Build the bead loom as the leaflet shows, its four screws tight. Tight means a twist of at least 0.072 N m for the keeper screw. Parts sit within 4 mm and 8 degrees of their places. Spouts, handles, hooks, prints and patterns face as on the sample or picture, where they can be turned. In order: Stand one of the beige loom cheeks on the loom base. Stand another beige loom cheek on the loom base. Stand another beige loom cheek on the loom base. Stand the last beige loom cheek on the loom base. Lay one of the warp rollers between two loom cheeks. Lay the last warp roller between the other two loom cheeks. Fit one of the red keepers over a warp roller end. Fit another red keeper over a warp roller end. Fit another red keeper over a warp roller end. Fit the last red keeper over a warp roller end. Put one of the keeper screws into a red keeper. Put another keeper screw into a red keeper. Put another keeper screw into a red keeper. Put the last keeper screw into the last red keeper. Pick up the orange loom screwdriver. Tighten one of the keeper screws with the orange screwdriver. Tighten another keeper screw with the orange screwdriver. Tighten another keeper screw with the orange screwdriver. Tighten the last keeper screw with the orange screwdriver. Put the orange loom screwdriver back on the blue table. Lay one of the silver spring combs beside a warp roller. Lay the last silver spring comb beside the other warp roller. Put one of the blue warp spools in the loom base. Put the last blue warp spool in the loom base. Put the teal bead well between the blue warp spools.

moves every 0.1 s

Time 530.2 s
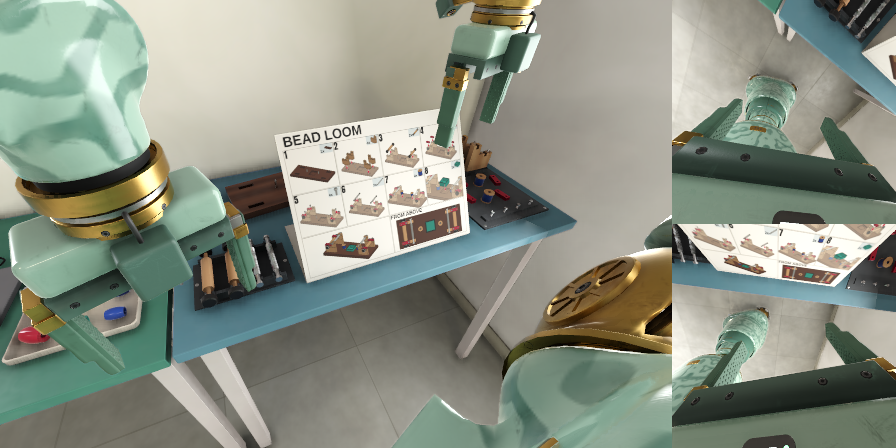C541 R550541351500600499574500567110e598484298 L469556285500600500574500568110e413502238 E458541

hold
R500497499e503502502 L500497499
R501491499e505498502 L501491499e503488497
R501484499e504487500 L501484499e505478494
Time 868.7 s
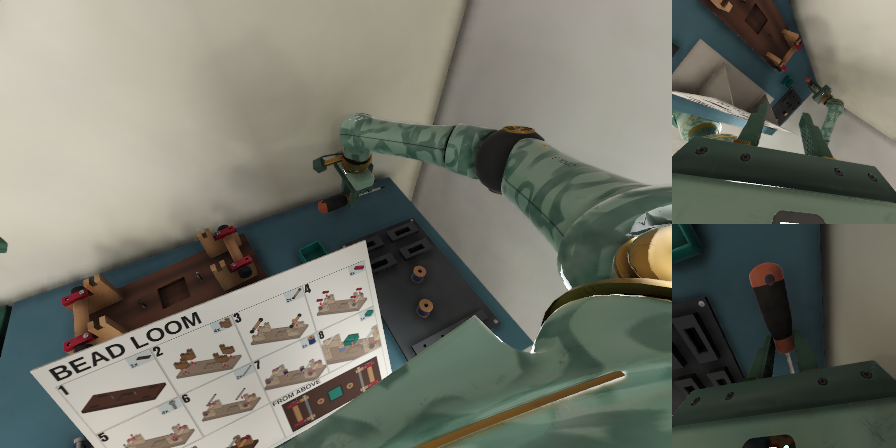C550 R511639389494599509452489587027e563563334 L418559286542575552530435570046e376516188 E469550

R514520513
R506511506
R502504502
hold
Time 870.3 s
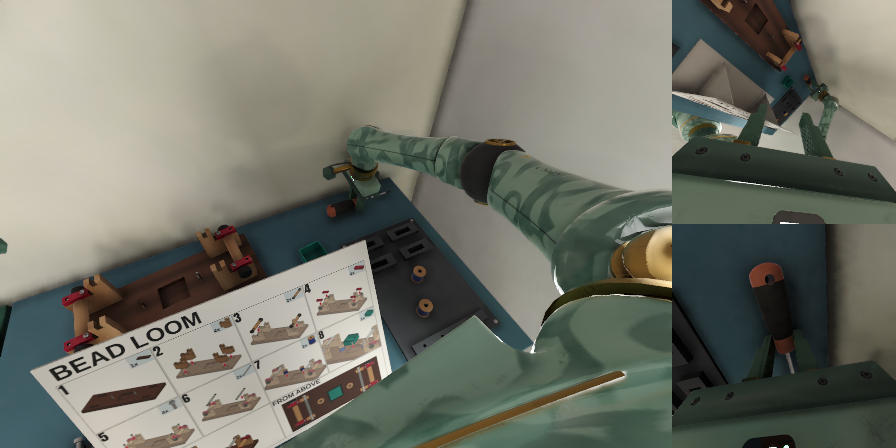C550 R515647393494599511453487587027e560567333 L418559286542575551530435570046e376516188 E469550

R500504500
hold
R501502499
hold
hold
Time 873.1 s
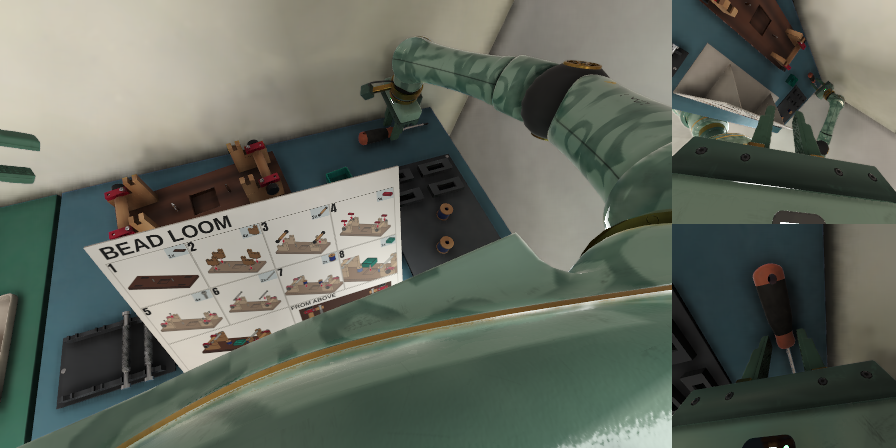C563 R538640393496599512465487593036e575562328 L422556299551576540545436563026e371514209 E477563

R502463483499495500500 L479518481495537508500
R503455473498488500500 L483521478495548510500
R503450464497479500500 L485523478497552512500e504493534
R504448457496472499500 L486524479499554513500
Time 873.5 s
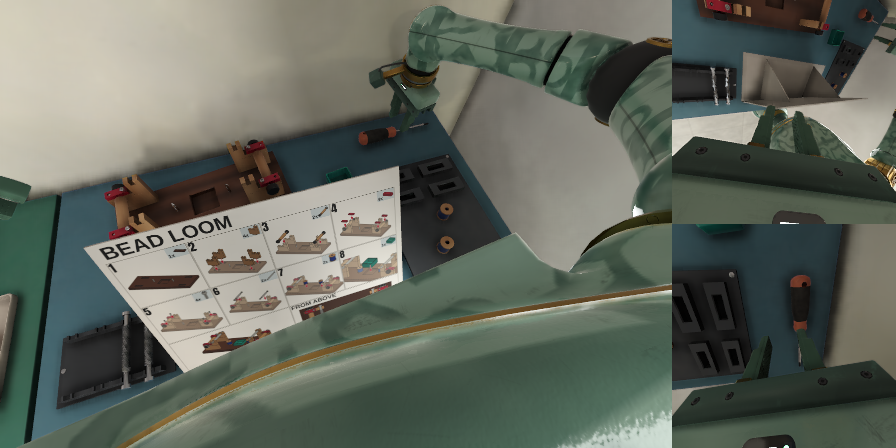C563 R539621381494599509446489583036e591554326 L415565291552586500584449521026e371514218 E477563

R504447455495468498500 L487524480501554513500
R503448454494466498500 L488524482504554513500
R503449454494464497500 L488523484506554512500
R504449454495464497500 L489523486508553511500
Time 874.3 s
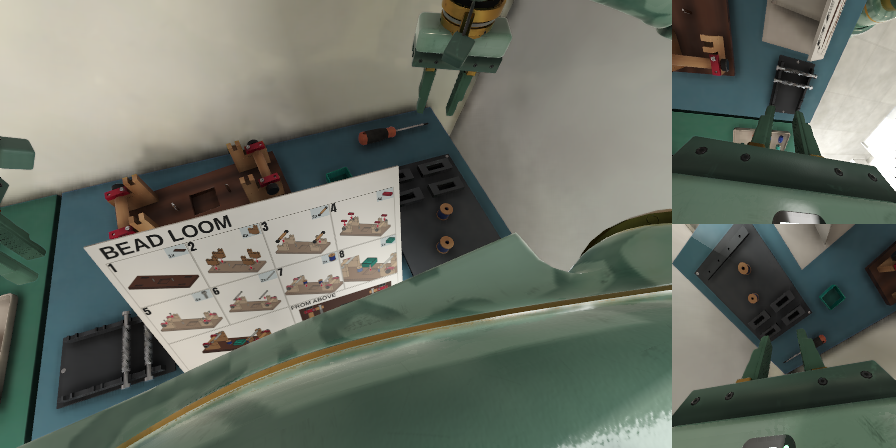C563 R543580344501600496400502506036e608535319 L407585280498599484524485404026e371521228 E477563

R503461465498485498500 L497522492513553499500
R503472475498492499500 L499523492513553496500
R502482483 L500524491512553494500
R500490491 L501525490510553492500
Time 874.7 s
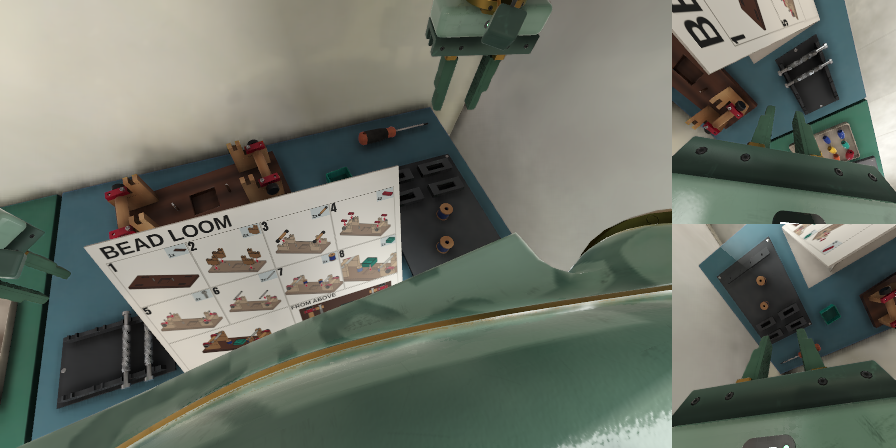C563 R544569335503600495400503496036e610529318 L406595276499600503450502413026e369530215 E477563

L502526489509552490500
L503528487507549489500
L503529485505544490500
L503538482503530493500
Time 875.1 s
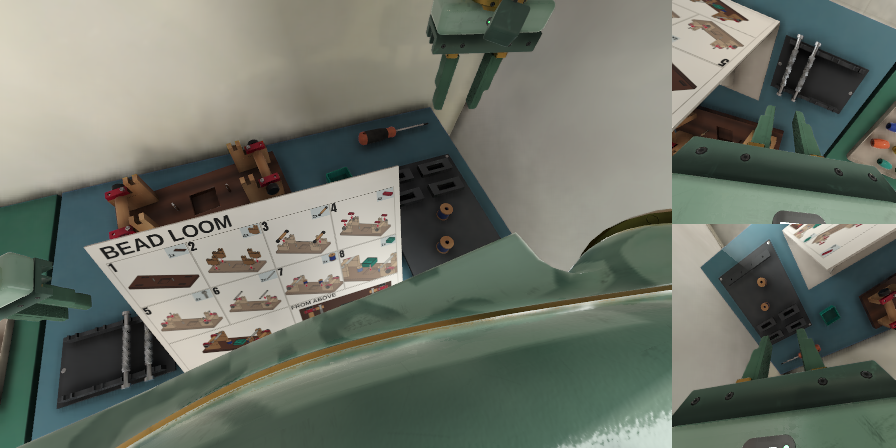C563 R544569335503600494400503496036e610529318 L407607271517598507409518463026e370535203 E477563

L502548478502514497500
L502552477
L501548479e502510499
L501537486500500500500
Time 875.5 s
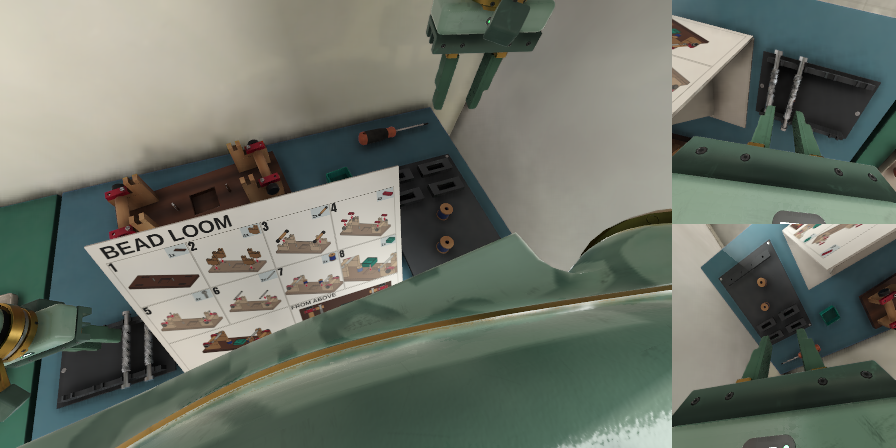C563 R544569335503600494400503496036e610529318 L408628262519598506407520469026e371540201 E477563

L501524493
L501512497
L500504498
hold
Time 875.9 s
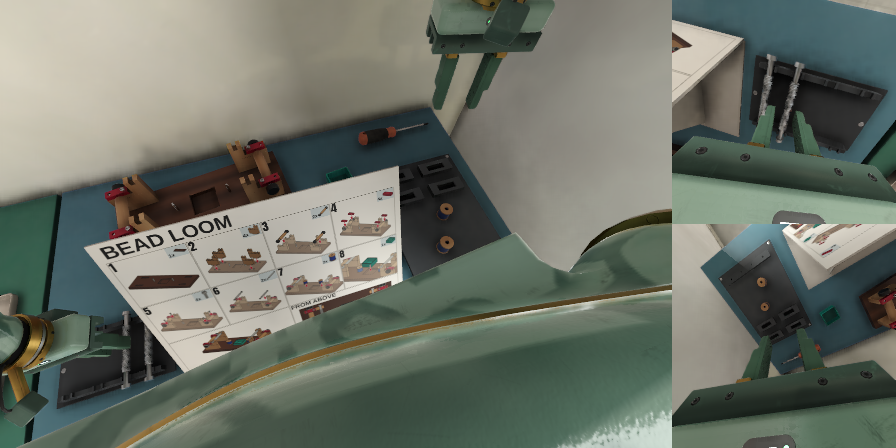C563 R544569335503600494400503496036e610529318 L408633261519598506407520469026e371542202 E477563

L500500500
hold
hold
hold
R501500499
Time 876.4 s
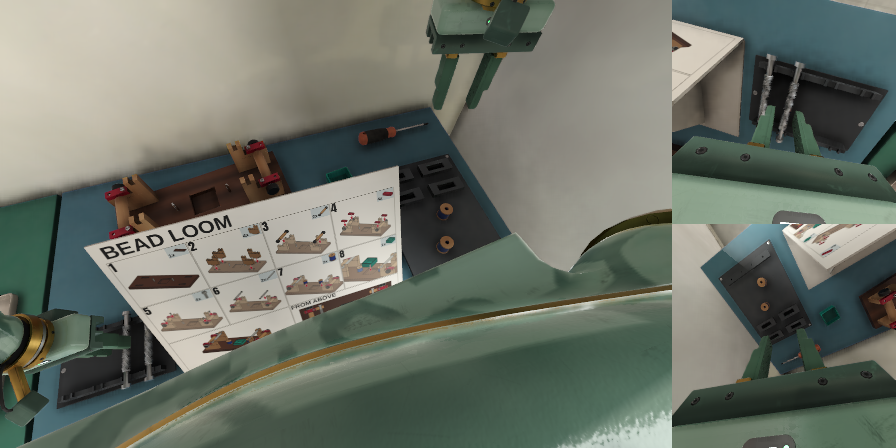C563 R544569335503600494400503496036e610529318 L408633261519598506407520469026e371542202 E477563

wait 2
R500500500
hold
L500502499
L499507499
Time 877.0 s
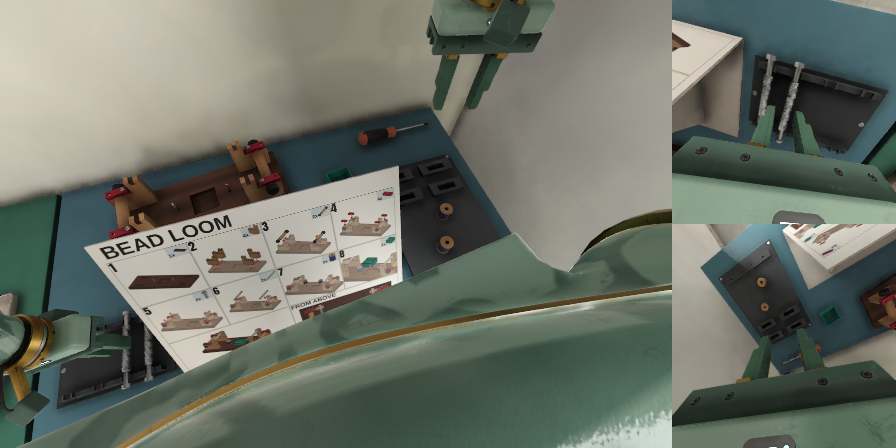C563 R544569335503600494400503496036e610529318 L408634261519598506407520469026e371542202 E477563

L498513499
L500516499
L501514500
L502509500
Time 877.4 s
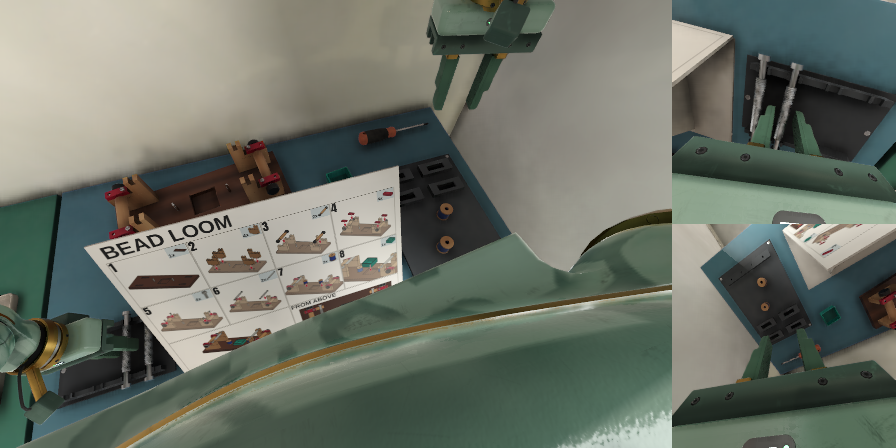C563 R544569335503600494400503496036e610529318 L408640261519598506407520469026e371545204 E477563

L501505500
hold
hold
hold
L500500500500500500474
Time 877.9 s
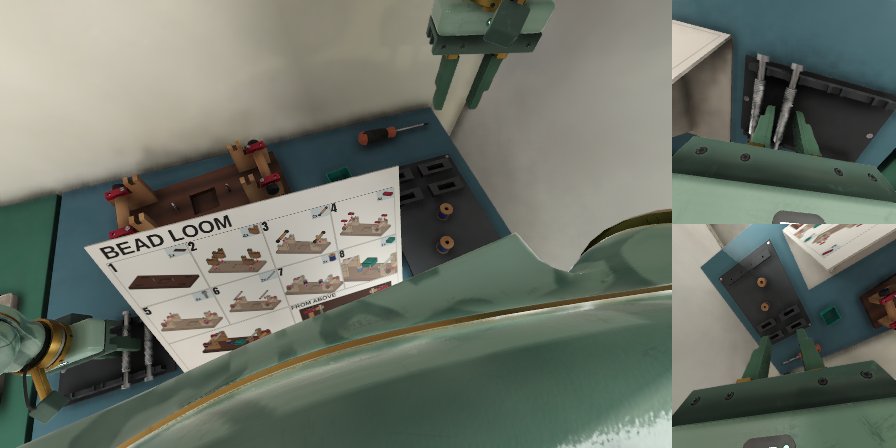C563 R544569335503600494400503496036e610529318 L408641261519598506407520469026e371545204 E477563

hold
hold
hold
L500495500
L500485501
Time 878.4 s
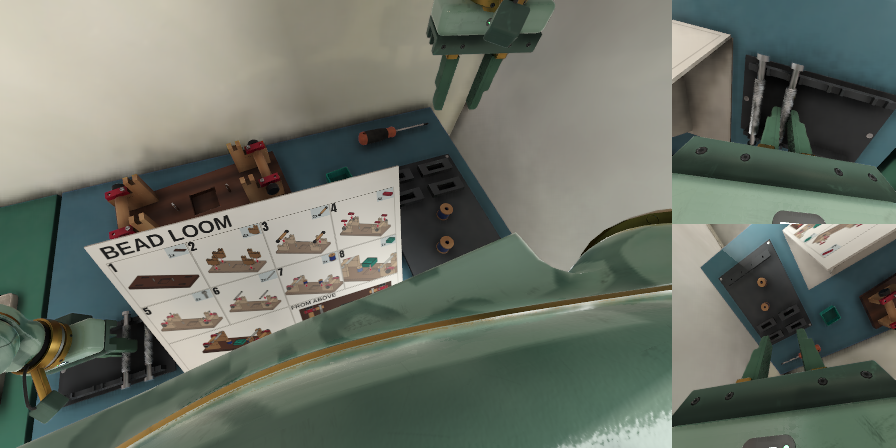C563 R544569335503600494400503496036e610529318 L408640261519598506407520469012e371545204 E477563

L497473509
L493463524500499500500
L491460540500498500500
L493464554500498500500
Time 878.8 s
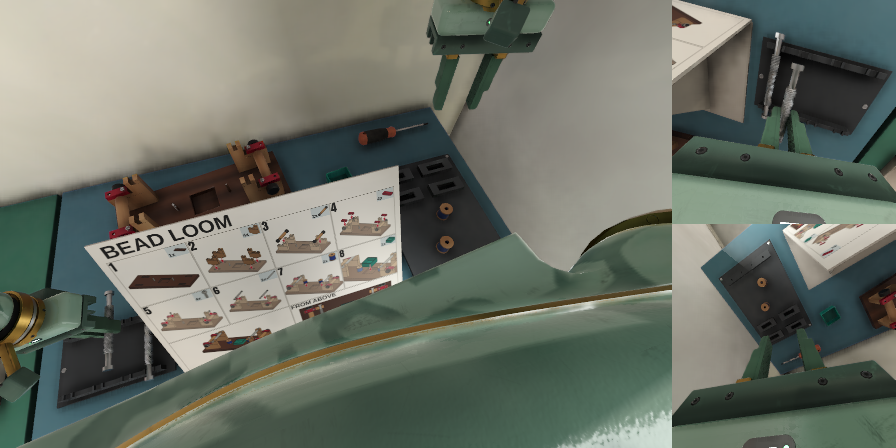C563 R544569335503600494400503496036e610529318 L406627270519598507407520468012e370541206 E477563

L497471562500498500500e501497549
L504478565500498500500
L512482565500497500500
L522486564
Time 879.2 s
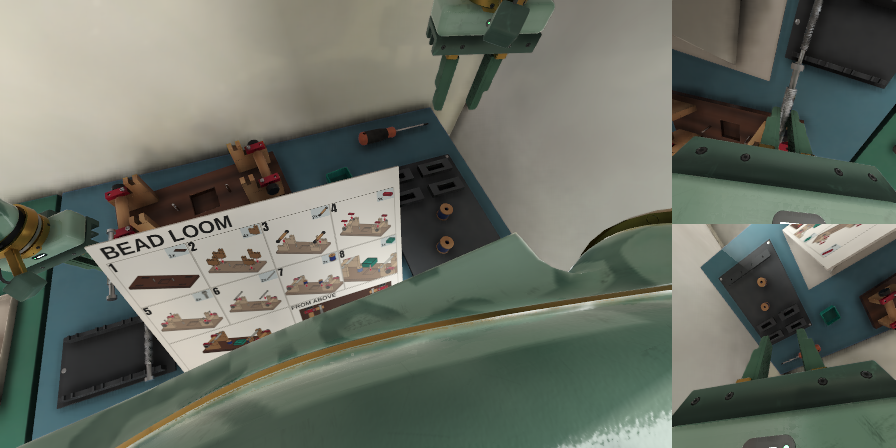C563 R544569335503600494400503496036e610529318 L407617296519598506409520465012e372541228 E477563

L529489562501497501500
L536492559501497501500
L541494556501497500500e531500556
L544496553501497500500e536499554
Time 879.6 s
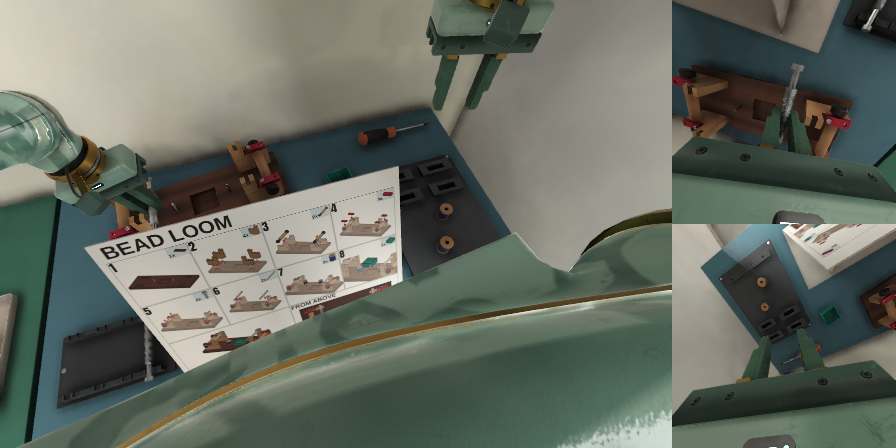C563 R544569335503600494400503496036e610529318 L421613321519598507410520461012e382542253 E477563

L546498551501497500500
L549501549501498500500
L549504545501498501500
L544507538
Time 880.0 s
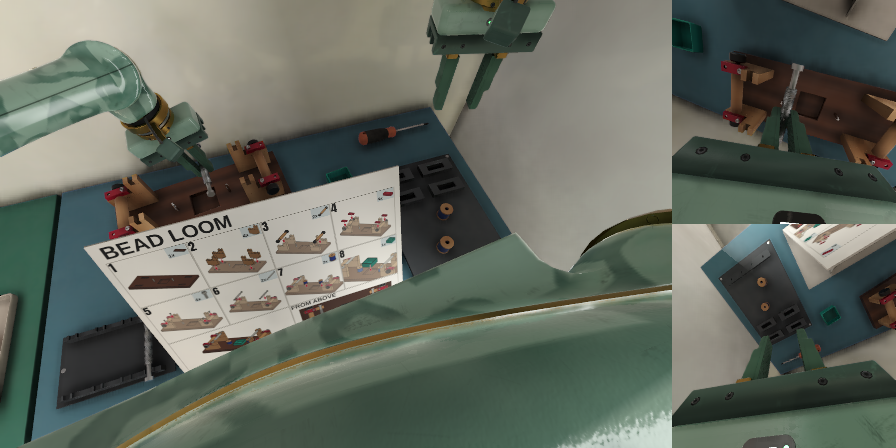C563 R544569335503600494400503496036e610529318 L438612340519598507411520459012e402543273 E477563

L535509530501499500500
L522511518
L511511509
L503507503
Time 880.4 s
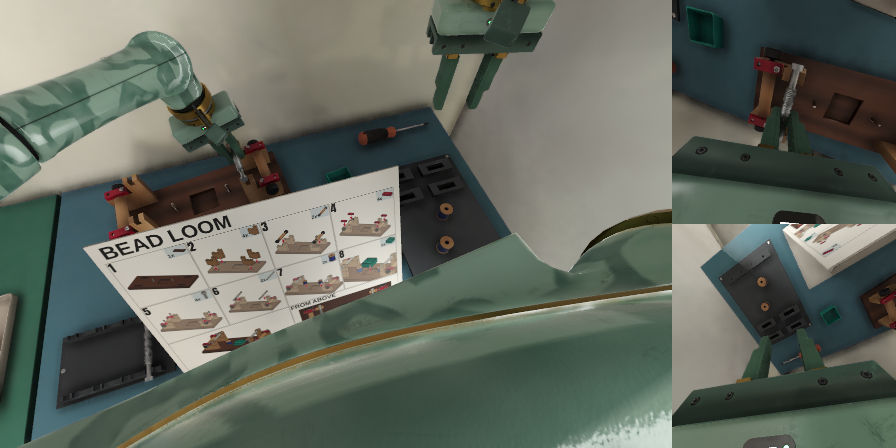C563 R544569335503600494400503496036e610529318 L451616351518598508412520458012e415547280 E477563

hold
hold
L500500499
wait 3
L499500499
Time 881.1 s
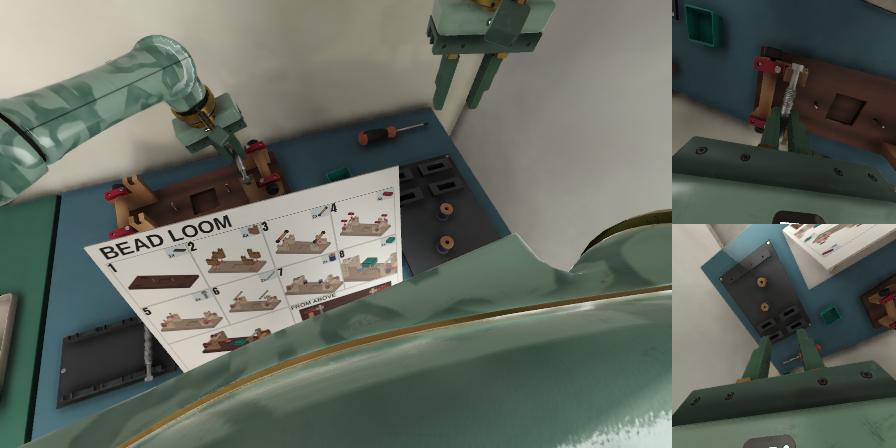C563 R544569335503600494400503496036e610529318 L451617351518598508412520458012e416547280 E477563

hold
hold
hold
L501502500
L501505500
